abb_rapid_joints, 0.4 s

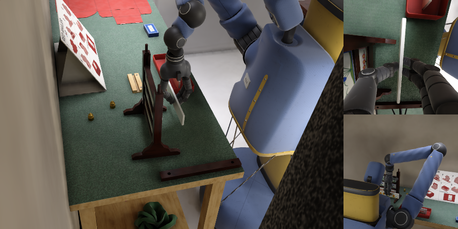R joints 141 18 -106 122 -60 45 17, 499 55 104, -7 0 -100, -100 -3 7, 2, tips 0 -14 176, 15 10 177, -15 10 177. Torso joints 321. Base. Camera 830 1099 1010, -22 -71 -67, -97 24 6
MoveAbsJ [141.5,17.6,-106.5,122.3,-60.4,44.8,17.3], vmax, fine, tool0;
g_MoveTo 1.8;
Set_thumb [0.0,-14.0,175.8];
Set_index [15.2,10.2,177.5];
Set_middle [-15.2,10.3,177.4];
Set_torso [320.8];
Set_base [0.0,0.0,0.0];

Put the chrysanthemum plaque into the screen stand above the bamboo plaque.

MoveAbsJ [147.6,15.4,-105.7,113.8,-64.7,54.4,11.7], vmax, fine, tool0;
g_MoveTo 0.0;
Set_thumb [0.0,9.8,163.4];
Set_index [15.2,-8.6,168.8];
Set_middle [-15.2,-8.0,168.7];
Set_base [0.0,0.1,0.0];
